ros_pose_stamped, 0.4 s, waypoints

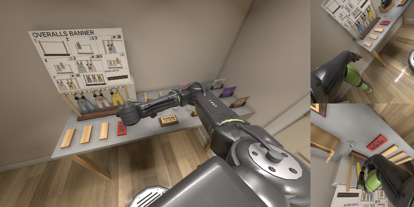R 529 -111 165, 96 -27 -5, 3 31 -95, 4, tips 18 33 106, 19 58 108, 6 45 62, -10 43 56, -22 41 51. L 328 484 239, 0 -1 -100, -81 58 -1, 96, tips 15 12 123, 21 -106 124, 4 -106 125, -13 -107 122, -28 -104 102. Base. Head -30 44. Camera 93 -38 563, 62 -36 -69, -49 -87 0
right_pose: {position: {x: 0.5291, y: -0.1106, z: 0.1650}, orientation: {x: -0.343, y: 0.640, z: -0.475, w: 0.498}}
right_gripper: {position: 0.0037}
right_thumb: {thumb_x: 0.0183, thumb_y: 0.0331, thumb_z: 0.1064}
right_index: {index_x: 0.0192, index_y: 0.0585, index_z: 0.1083}
right_middle: {middle_x: 0.0063, middle_y: 0.0451, middle_z: 0.0623}
right_ring: {ring_x: -0.0101, ring_y: 0.0425, ring_z: 0.0558}
right_little: {little_x: -0.0217, little_y: 0.0413, little_z: 0.0510}
left_pose: {position: {x: 0.3282, y: 0.4839, z: 0.2386}, orientation: {x: 0.456, y: -0.890, z: 0.005, w: 0.000}}
left_gripper: {position: 0.0960}
left_thumb: {thumb_x: 0.0151, thumb_y: 0.0120, thumb_z: 0.1231}
left_index: {index_x: 0.0211, index_y: -0.1056, index_z: 0.1242}
left_middle: {middle_x: 0.0040, middle_y: -0.1062, middle_z: 0.1253}
left_ring: {ring_x: -0.0125, ring_y: -0.1069, ring_z: 0.1215}
left_little: {little_x: -0.0281, little_y: -0.1044, little_z: 0.1022}
base: {forward: 0.0000, left: 0.0000, turn_left: 0.000}
head: {pan: -0.517, tilt: 0.767}

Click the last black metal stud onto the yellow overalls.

right_pose: {position: {x: 0.6074, y: -0.0668, z: 0.1671}, orientation: {x: -0.387, y: 0.543, z: -0.575, w: 0.474}}
right_gripper: {position: 0.0002}
right_thumb: {thumb_x: 0.0178, thumb_y: 0.0377, thumb_z: 0.1037}
right_index: {index_x: 0.0193, index_y: 0.0516, index_z: 0.1045}
right_middle: {middle_x: 0.0064, middle_y: 0.0443, middle_z: 0.0630}
right_ring: {ring_x: -0.0102, ring_y: 0.0428, ring_z: 0.0555}
right_little: {little_x: -0.0210, little_y: 0.0404, little_z: 0.0518}
left_pose: {position: {x: 0.3281, y: 0.4839, z: 0.2386}, orientation: {x: 0.456, y: -0.890, z: 0.005, w: 0.000}}
base: {forward: 0.0001, left: 0.0001, turn_left: 0.000}
